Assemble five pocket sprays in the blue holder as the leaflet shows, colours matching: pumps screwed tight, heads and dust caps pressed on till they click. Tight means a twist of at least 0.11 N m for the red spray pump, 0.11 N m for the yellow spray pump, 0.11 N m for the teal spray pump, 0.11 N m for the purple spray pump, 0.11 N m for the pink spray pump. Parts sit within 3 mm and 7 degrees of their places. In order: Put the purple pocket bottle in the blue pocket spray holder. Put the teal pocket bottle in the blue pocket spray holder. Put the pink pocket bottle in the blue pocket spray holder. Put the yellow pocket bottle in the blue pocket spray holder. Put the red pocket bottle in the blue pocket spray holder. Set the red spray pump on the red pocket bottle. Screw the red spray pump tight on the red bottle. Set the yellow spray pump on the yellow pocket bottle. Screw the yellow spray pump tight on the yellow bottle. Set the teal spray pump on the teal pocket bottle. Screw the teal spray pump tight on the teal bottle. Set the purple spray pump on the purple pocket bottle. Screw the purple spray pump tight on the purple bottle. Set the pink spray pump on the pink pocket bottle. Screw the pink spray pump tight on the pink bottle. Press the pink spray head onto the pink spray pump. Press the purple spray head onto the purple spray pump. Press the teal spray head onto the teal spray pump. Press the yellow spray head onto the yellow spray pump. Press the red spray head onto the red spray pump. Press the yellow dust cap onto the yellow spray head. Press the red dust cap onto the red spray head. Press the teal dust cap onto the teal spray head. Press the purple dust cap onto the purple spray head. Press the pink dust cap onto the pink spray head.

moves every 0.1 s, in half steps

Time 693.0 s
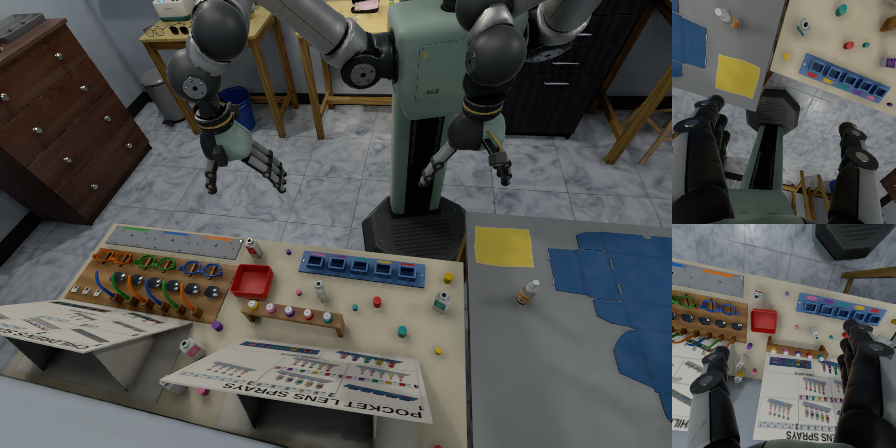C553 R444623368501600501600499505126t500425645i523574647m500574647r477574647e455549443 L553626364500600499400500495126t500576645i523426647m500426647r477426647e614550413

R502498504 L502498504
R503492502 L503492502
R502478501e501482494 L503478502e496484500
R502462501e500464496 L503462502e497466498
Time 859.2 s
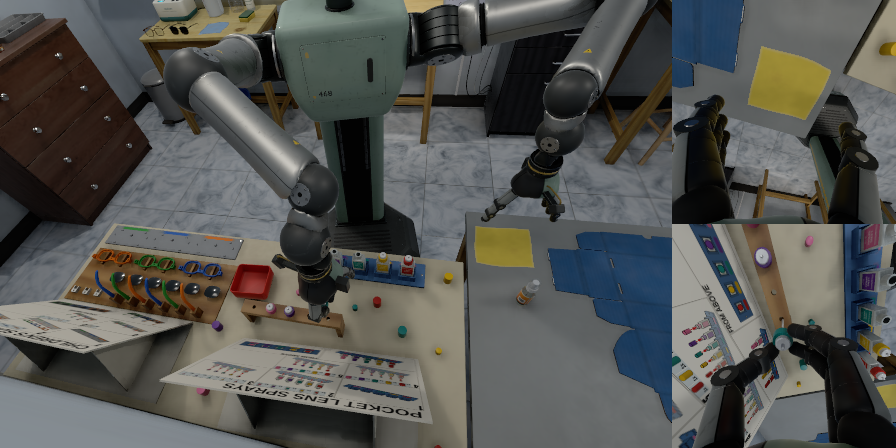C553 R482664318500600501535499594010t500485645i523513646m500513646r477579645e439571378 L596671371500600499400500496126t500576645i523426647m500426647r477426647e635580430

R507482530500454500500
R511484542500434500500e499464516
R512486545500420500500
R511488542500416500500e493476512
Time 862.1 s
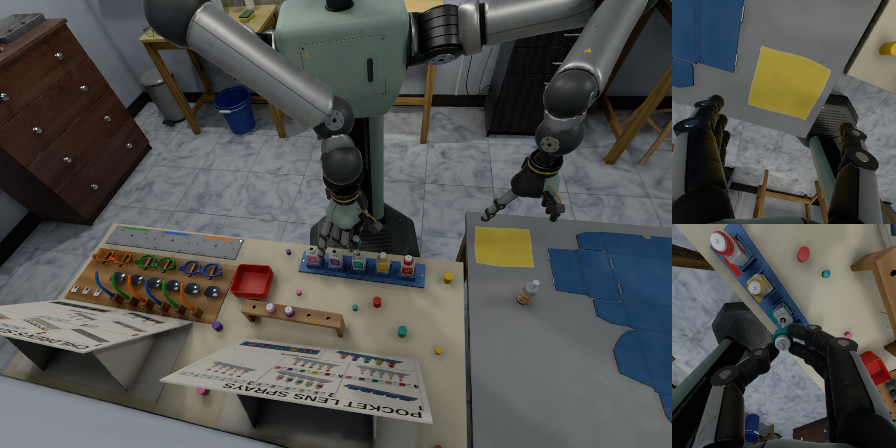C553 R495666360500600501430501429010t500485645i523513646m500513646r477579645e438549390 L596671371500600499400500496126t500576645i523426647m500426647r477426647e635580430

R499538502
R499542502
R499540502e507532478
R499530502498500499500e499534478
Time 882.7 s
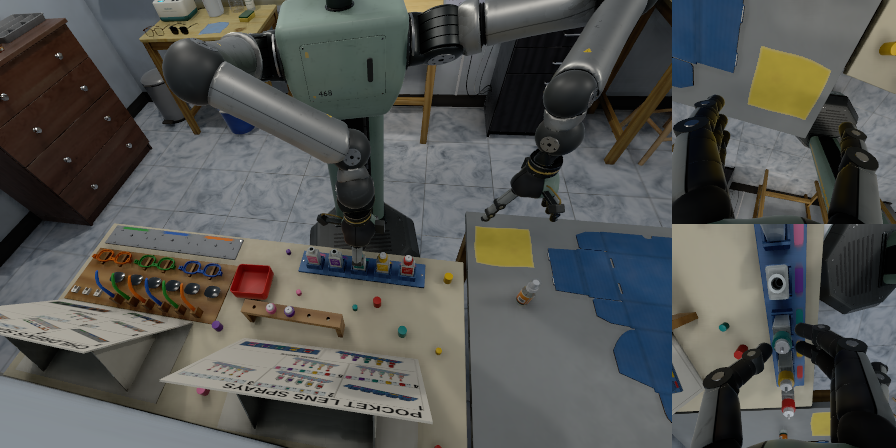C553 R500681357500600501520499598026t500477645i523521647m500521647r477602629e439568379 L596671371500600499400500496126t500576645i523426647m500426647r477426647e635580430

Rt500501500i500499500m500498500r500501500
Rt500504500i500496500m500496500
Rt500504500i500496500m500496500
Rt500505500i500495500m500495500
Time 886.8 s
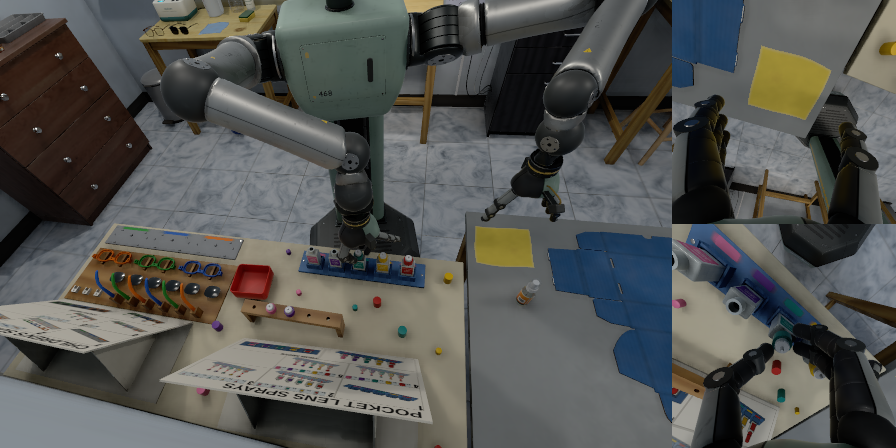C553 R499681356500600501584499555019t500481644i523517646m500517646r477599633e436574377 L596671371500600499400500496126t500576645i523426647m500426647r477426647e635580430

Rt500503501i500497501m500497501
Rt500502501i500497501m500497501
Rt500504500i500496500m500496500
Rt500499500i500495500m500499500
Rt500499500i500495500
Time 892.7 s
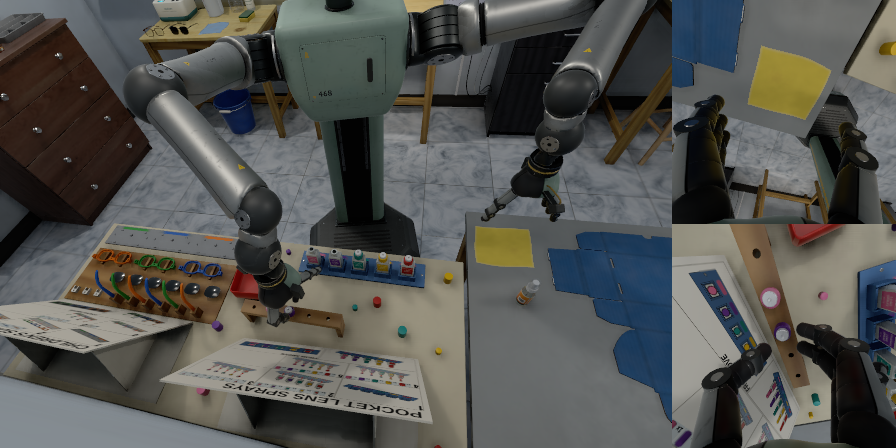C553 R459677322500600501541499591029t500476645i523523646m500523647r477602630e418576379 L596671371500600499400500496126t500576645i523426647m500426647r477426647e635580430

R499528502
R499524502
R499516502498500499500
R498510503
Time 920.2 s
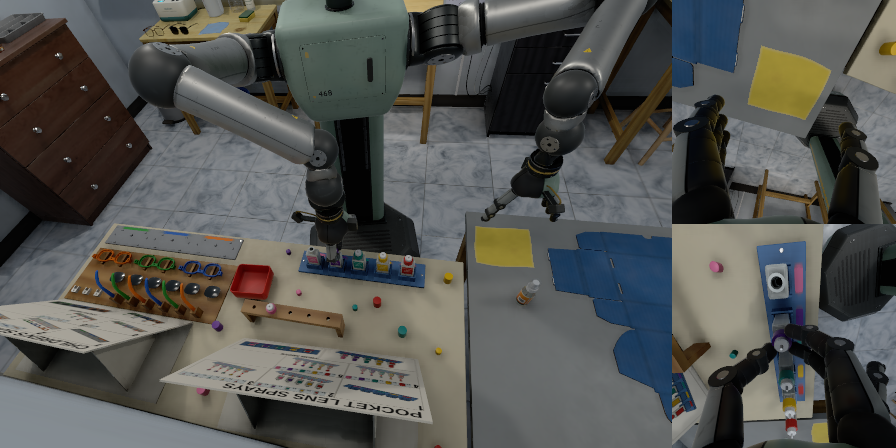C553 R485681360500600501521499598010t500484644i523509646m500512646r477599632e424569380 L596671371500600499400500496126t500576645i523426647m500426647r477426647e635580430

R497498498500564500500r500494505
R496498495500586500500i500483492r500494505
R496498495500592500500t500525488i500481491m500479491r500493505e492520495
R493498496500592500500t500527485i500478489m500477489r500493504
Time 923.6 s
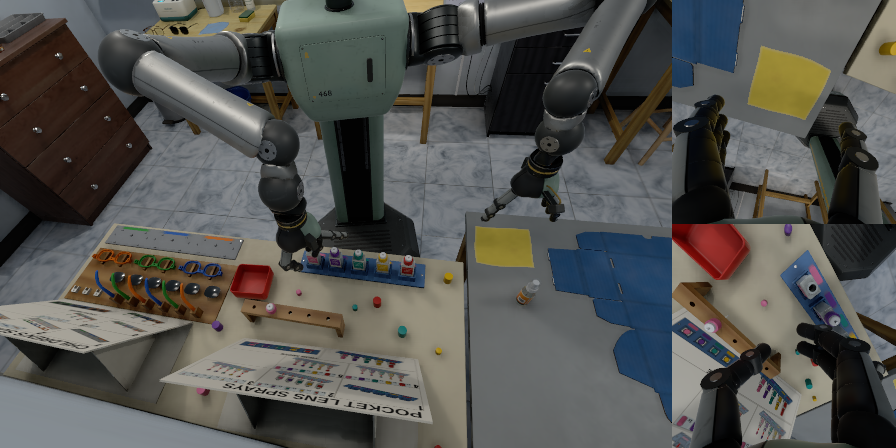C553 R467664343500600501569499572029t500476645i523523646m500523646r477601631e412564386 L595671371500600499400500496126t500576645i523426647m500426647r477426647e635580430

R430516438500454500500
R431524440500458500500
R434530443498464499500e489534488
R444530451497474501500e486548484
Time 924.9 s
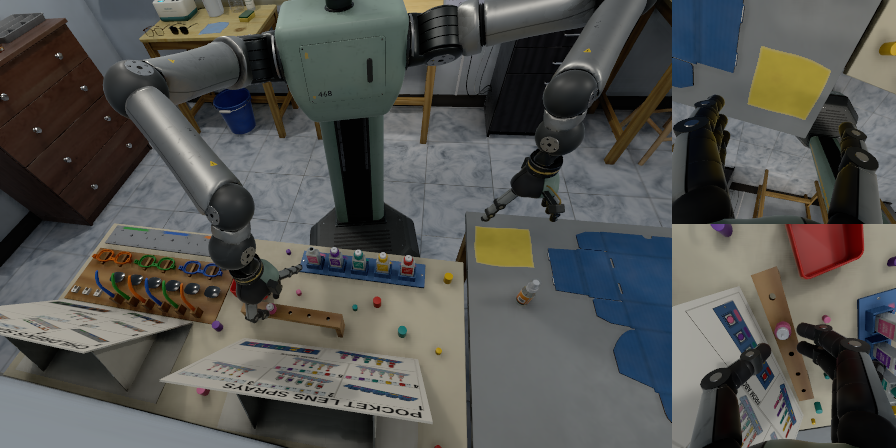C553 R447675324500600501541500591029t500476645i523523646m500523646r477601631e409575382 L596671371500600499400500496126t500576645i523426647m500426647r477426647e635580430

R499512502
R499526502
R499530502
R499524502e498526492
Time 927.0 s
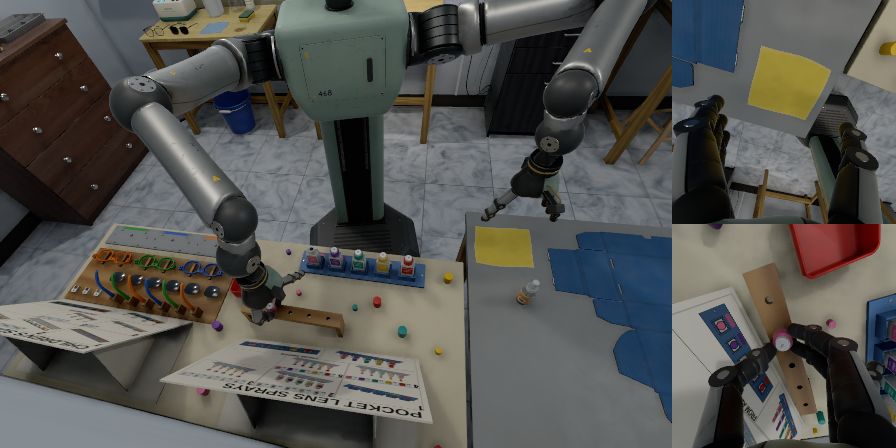C553 R447682324500600501541500591015t500482645i523513647m500515647r477600631e407581381 L596671371500600499400500496126t500576645i523426647m500426647r477426647e635580430

Rt500508497i500497498m500494498r500498501
Rt500505498i500497499m500496499r500495504
R499496502i500497499r500495504
R499490502t500504499i500496499m500496499r500497502
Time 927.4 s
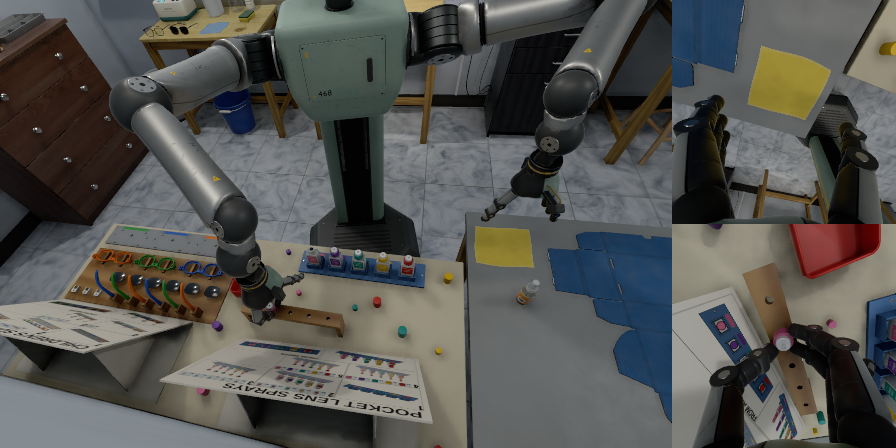C553 R447682324500600501541500591012t500485644i523514646m500514647r477593637e407581381 L596671371500600499400500496126t500576645i523426647m500426647r477426647e635580430

R499480502r500498501
R498464503t500505499r500499501
R498450503t500506498i500496499m500495498r500500499
R498444503i500495499r500501499
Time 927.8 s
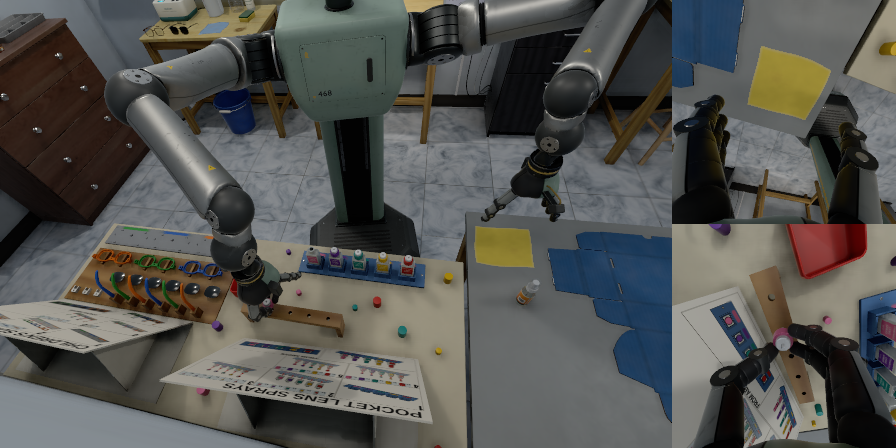C553 R447675324500600500541500591011t500485645i523513646m500514646r477588641e407577382 L595671371500600499400500496126t500576645i523426647m500426647r477426647e635580430

R499442502
R499452502i500495498
R499466502t500506498
R498484503i500495498
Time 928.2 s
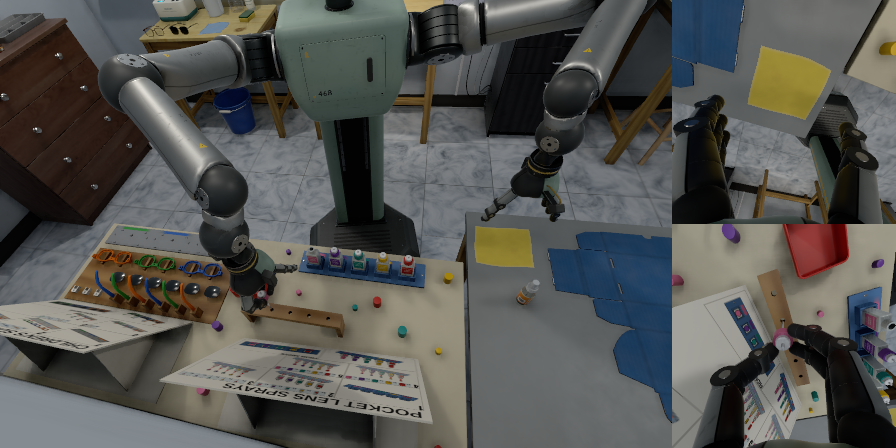C553 R447666324500600500541500591011t500485645i523513646m500513646r477585643e407572384 L596671371500600499400500496126t500576645i523426647m500426647r477426647e635580430

hold
Rt500507497
Rr500504497
R501498503500498500500i500494498m500495498
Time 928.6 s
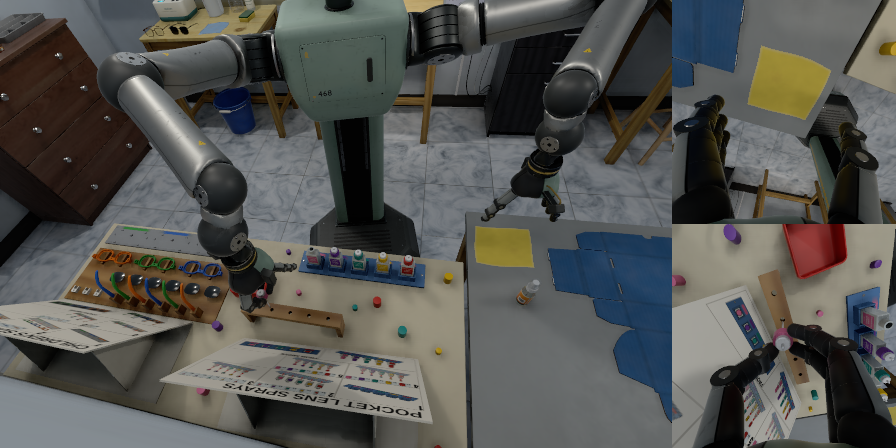C553 R447665324500600500541500591010t500485644i523513646m500513646r477584643e407572384 L596671371500600499400500496126t500576645i523426647m500426647r477426647e635580430

R502492508500488500500m500494498
R504486517500474500500
R510482530501452498500
R515482540501434498500e495472516
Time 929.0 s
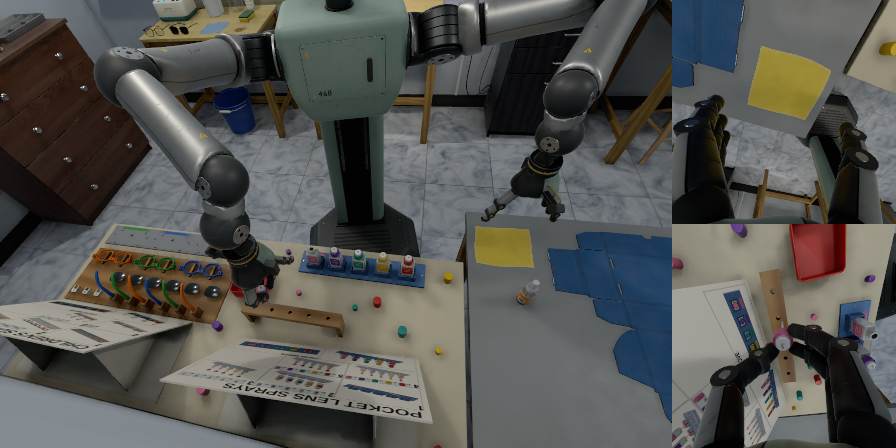C553 R449663328500600501522499597010t500485644i523513646m500513646r477584643e406570385 L596671371500600499400500496126t500576645i523426647m500426647r477426647e635580430

R517486544500420500500e498468518
R516488543500416500500e499472516
R515492540500416500500
R514494537501414498500
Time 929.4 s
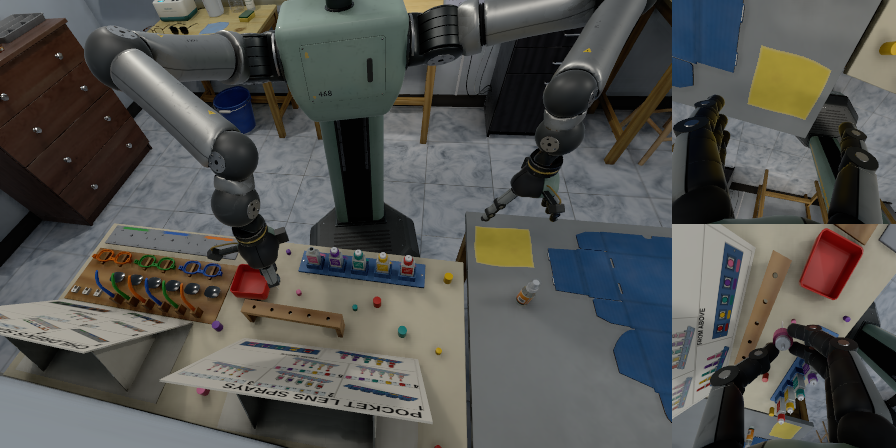C553 R453660336500600501462499593010t500485644i523513646m500513646r477584643e405563389 L596671371500600499400500496126t500576645i523426647m500426647r477426647e635580430

R513496536501414498500
R513494536500416500500
R513496536500414500500e494496506
R514496535501414498500
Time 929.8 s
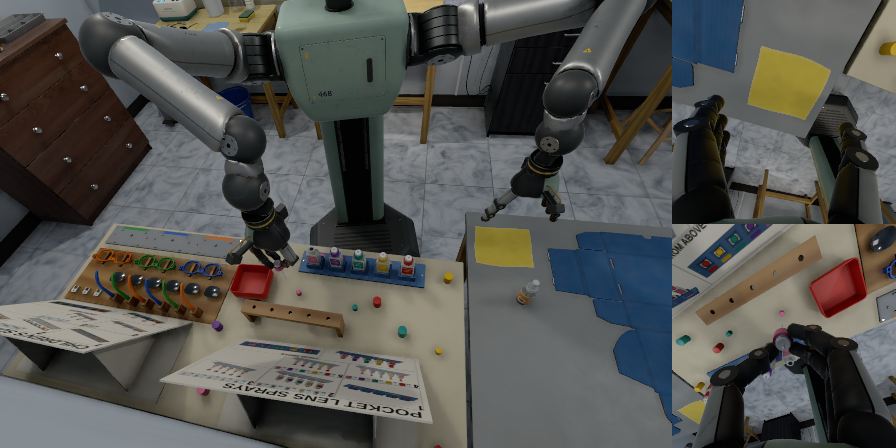C553 R456659344500600501414499551010t500485644i523513646m500513646r477584643e404560392 L596671371500600499400500496126t500576645i523426647m500426647r477426647e635580430

R513498536501414498500
R514498537500414500500
R515498540500414500500
R515498540500414500500
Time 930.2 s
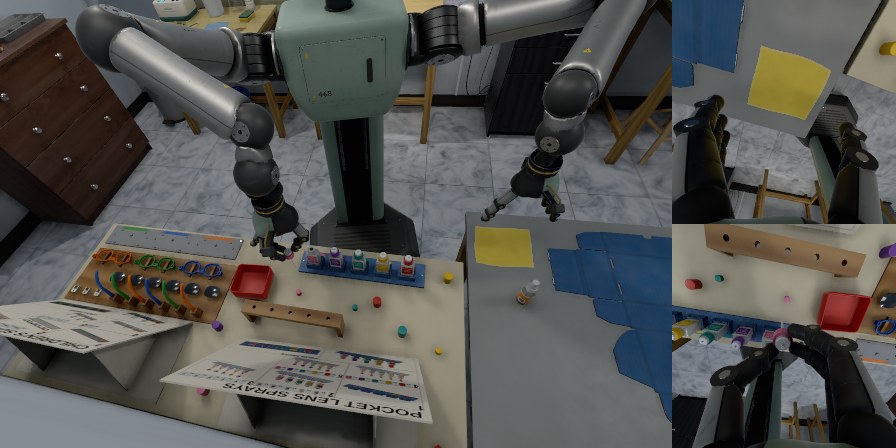C553 R459659352499600501401500488010t500485644i523513646m500513646r477584643e404557394 L596671371500600499400500496126t500576645i523426647m500426647r477426647e635580430

R517500541499418497500e508480510
R517504544501422498500
R516506546500436500500
R516510543500452500500
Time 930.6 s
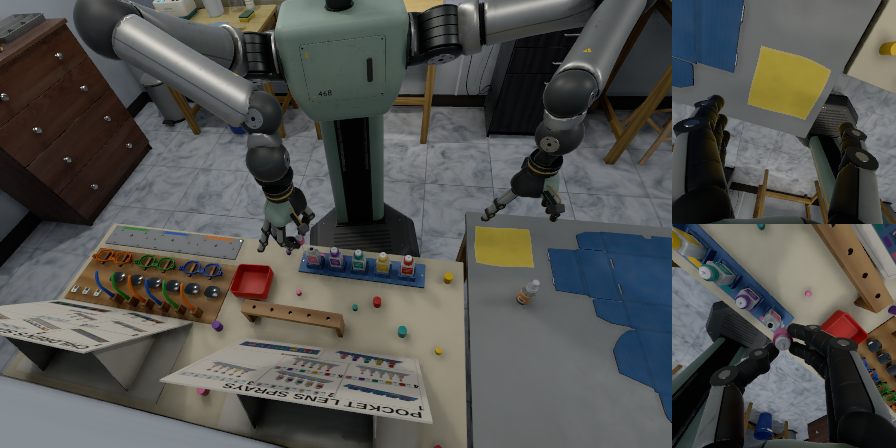C553 R463660360500600501419500441010t500485644i523513646m500513646r477584643e406553396 L596671371500600499400500496126t500576645i523426647m500426647r477426647e635580430

R512510533501476498500
R508510521501494498500
R503506511
R500502504500500500500
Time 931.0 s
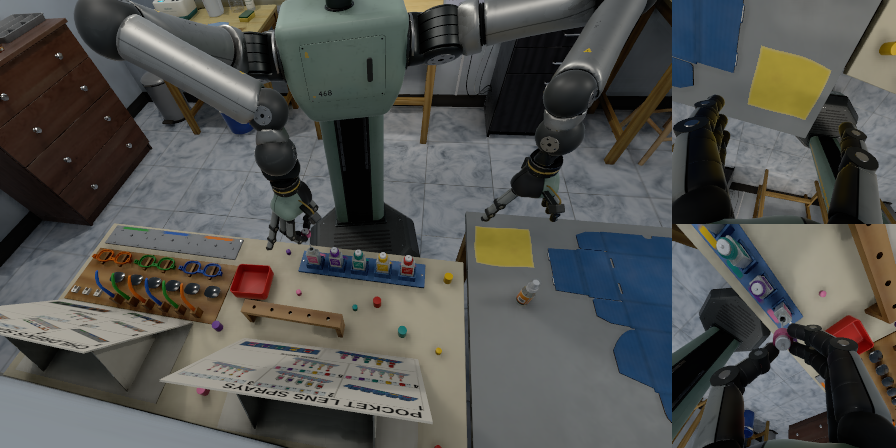C553 R465662365500600501430501429010t500485644i523513646m500513646r477584643e406553395 L596671371500600499400500496126t500576645i523426647m500426647r477426647e635580430

hold
R498498503
hold
R497502501
R498508499
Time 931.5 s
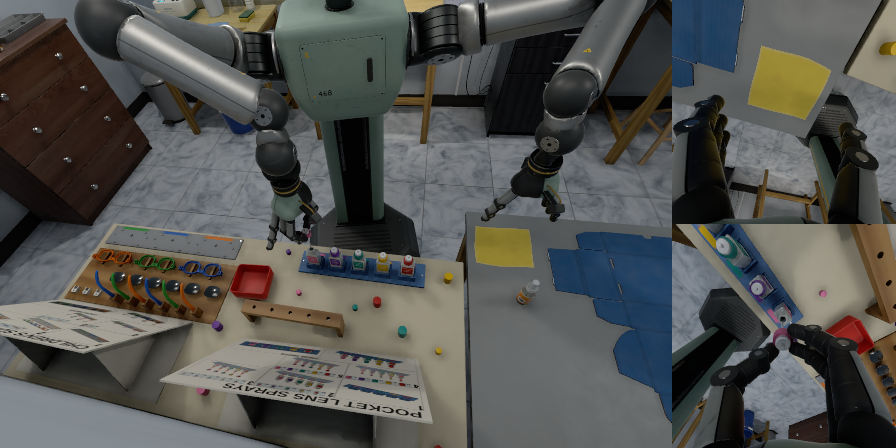C553 R465663366500600501430501429010t500485644i523513646m500513646r477584643e406553395 L596671371500600499400500496126t500576645i523426647m500426647r477426647e635580430

R497514501
R497518501497500501500
R498528503
R500538504
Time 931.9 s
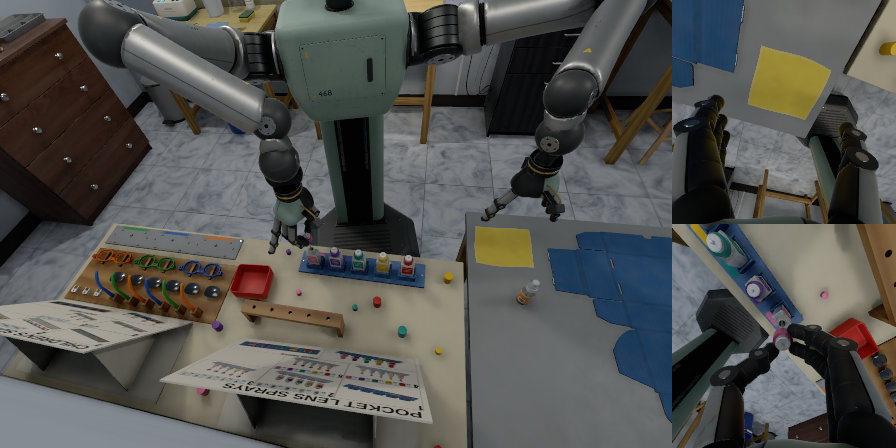C553 R465668366500600500430500429010t500485644i523513646m500513646r477584643e407556393 L596671371500600499400500496126t500576645i523426647m500426647r477426647e635580430

R498542503e500534477
R497540501e493542477
R498534503e496536481
R498524503
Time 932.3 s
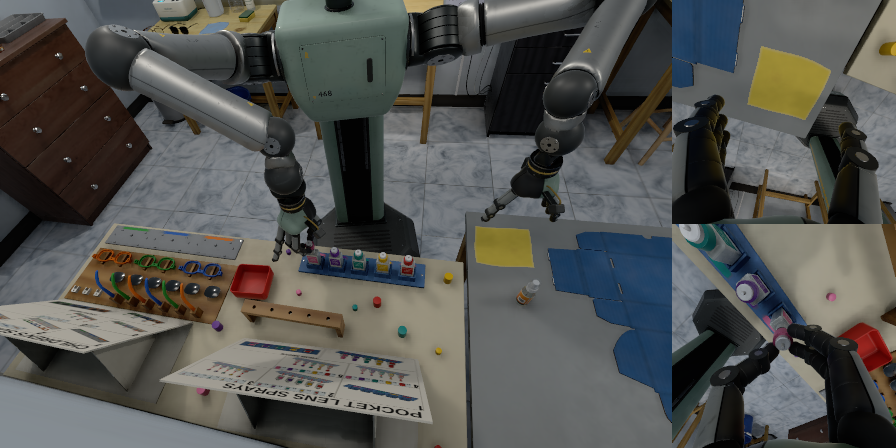C553 R465676366500600500430500429010t500485644i523513646m500513646r477584643e406563389 L595671371500600499400500496126t500576645i523426647m500426647r477426647e635580430

R499514502
R499508502
R499502502
Ri500493498m500495499
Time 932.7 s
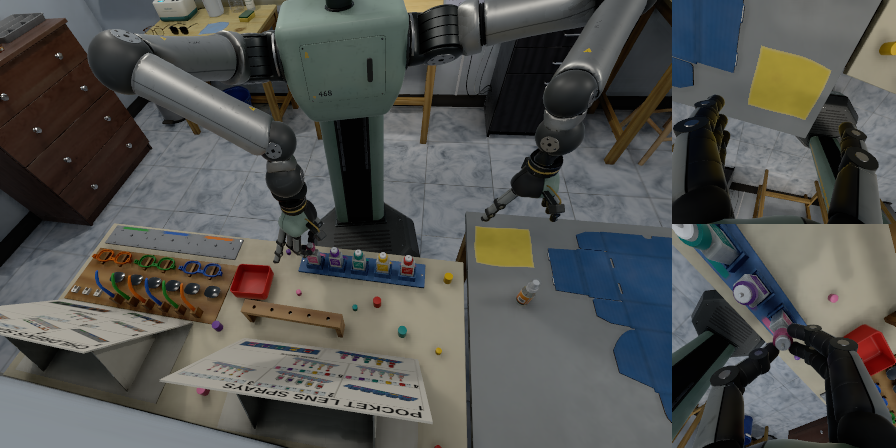C553 R465678366500600500430500429010t500485644i523513646m500513646r477584643e407565388 L596671371500600499400500496126t500576645i523426647m500426647r477426647e635580430

hold
hold
R498504503
R500510504501508498500
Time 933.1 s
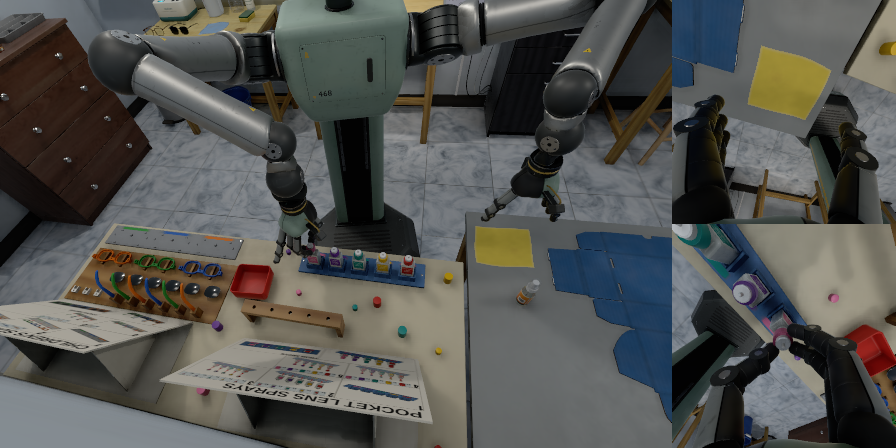C553 R465679366500600500430500429010t500485644i523513646m500513647r477584643e407565388 L596671371500600499400500496126t500576645i523426647m500426647r477426647e635580430

R503508507501550498500
R506502506500594500500
R508500505500614500500
R510500504500620500500e504518490
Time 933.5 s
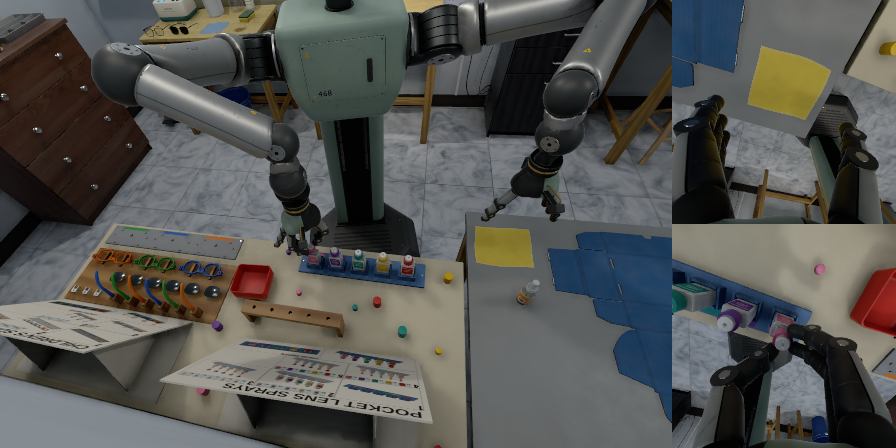C553 R467680367500600501401500489010t500485644i523512646m500513647r477584643e406569386 L596671371500600499400500496126t500576645i523426647m500426647r477426647e635580430

R511500502500622500500e506518490
R510500499500622500500e504520490
R508500495500618500500e502524489
R506500494500618500500e499524490
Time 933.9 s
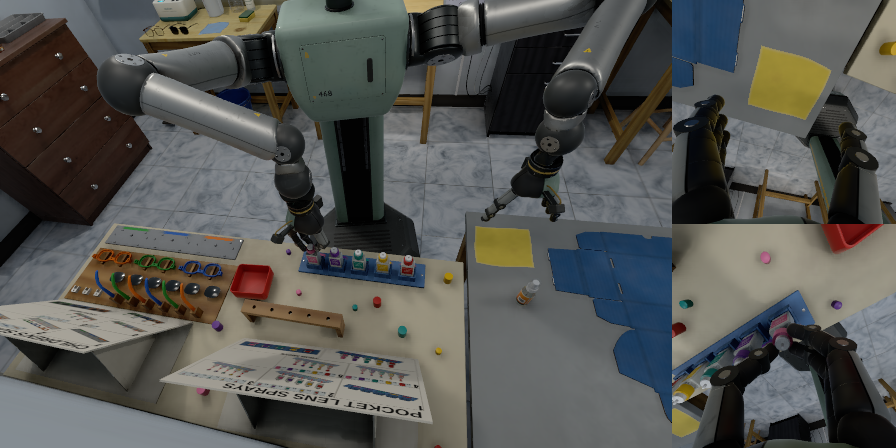C553 R469680366500600501430499572010t500485644i523512646m500513647r477584643e406573384 L596671371500600499400500496126t500576645i523426647m500426647r477426647e635580430

R504500493500620500500e498520492
R503500492500620500500e497518493
R501500491500620500500e497520493
R498500492500618500500e496520495
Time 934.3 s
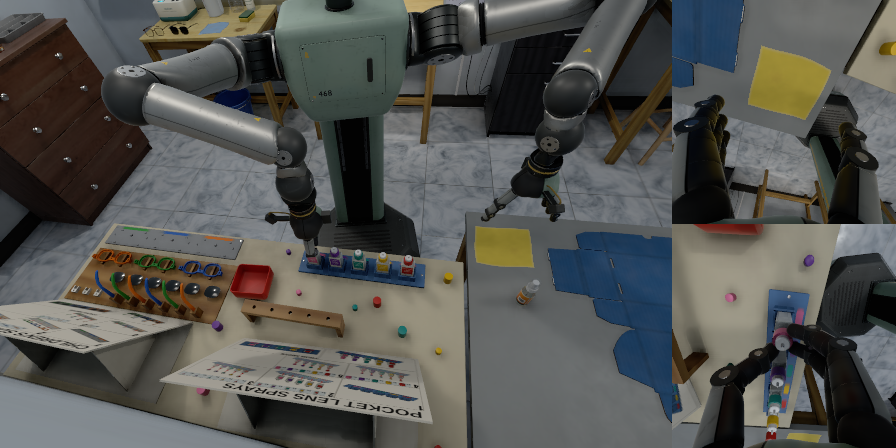C553 R470680364500600501502499600010t500485644i523512646m500513647r477584643e406577383 L596671371500600499400500496126t500576645i523426647m500426647r477426647e635580430

R495500492500618500500
R494500491498622499500e494514499
R490500494500622500500e499496502
R489500495500622500500e499498502
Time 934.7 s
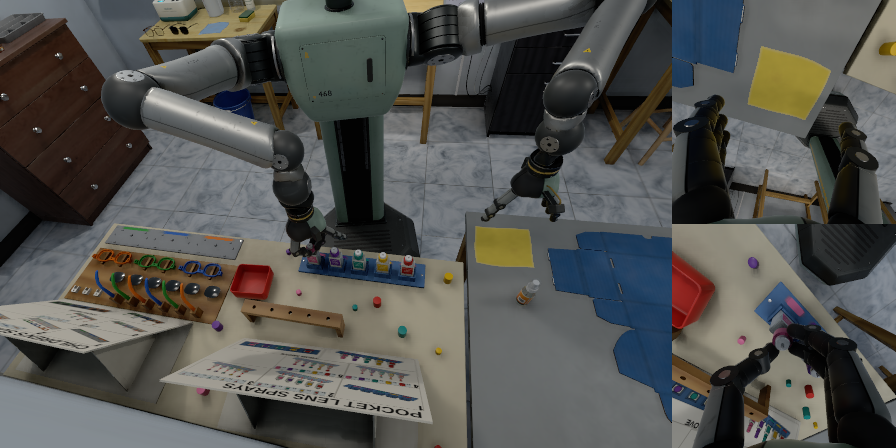C553 R469680362500600501585499552009t500485644i523512646m500512647r477584643e404579383 L595671371500600499400500496126t500576645i523426647m500426647r477426647e635580430

R489500498500620500500e493512500
R488500500500620500500e496500502
R487500501500622500500e495496504
R488500504500622500500i500493497e489508503
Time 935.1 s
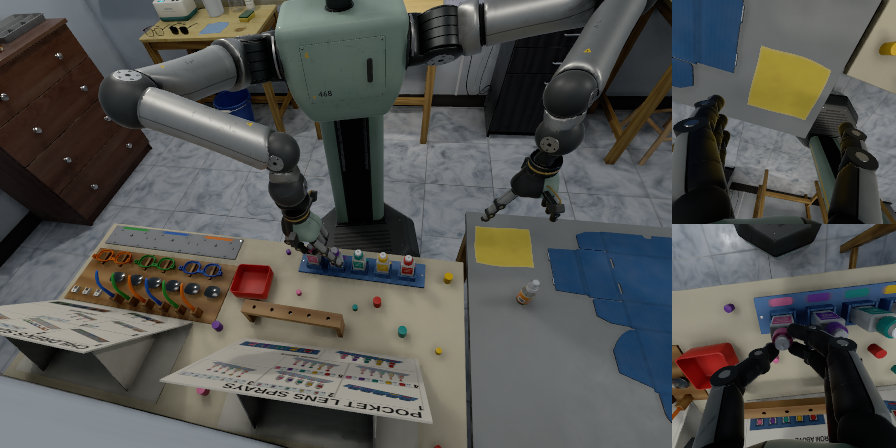C553 R467680361500600501594500465009t500485644i523512646m500512647r477584643e403579383 L596671371500600499400500496126t500576645i523426647m500426647r477426647e635580430

R489500507500620500500e493502503
R490500508500610500500t500505499i500494498m500497499r500504497e498494503
R494500506500568500500t500502500i500498500m500499500r500501499e499496502
R498500503500516500500t500499500i500501500m500501500r500501500
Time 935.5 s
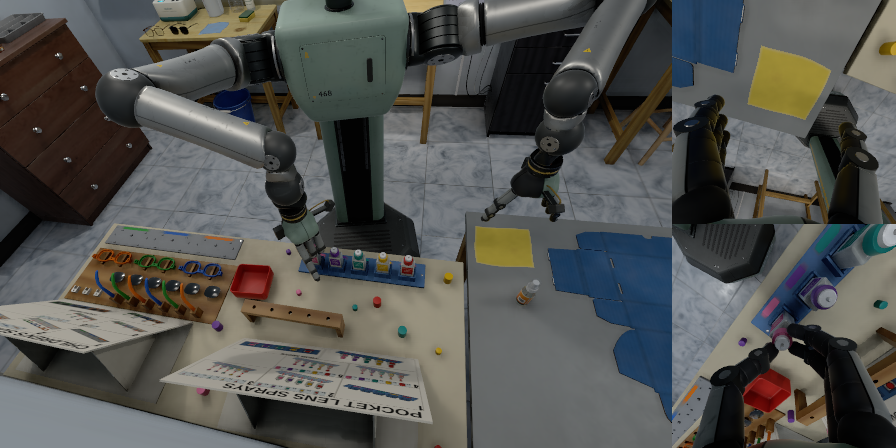C553 R465680362500600501555501417011t500485645i523513647m500513647r477582644e401579384 L596671371500600499400500496126t500576645i523426647m500426647r477426647e635580430

R503500499500454500500
R507500497500408500500i500501500m500501500
R508498498498388499500t500499500i500501500m500501500e517480499
R509498501498380499500t500497500i500504500m500505500r500504498
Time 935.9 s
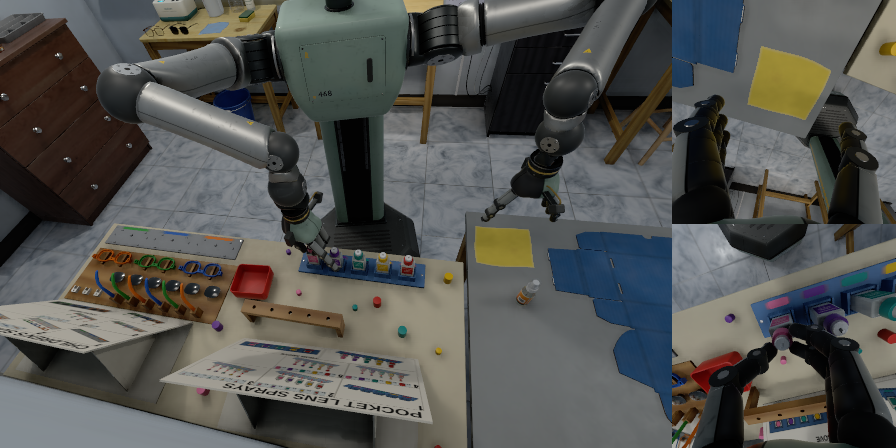C553 R467680361500600501595500470013t500483645i523515647m500514647r477584643e403576384 L596671371500600499400500496126t500576645i523426647m500426647r477426647e635580430

R508498503500380500500t500492500i500508500m500508500r500508495
R508498503500380500500r500509494e520480498
R507498504500380500500t500495500i500504500r500512491e521476501
R506498509500380500500t500498500r500509493e518478502
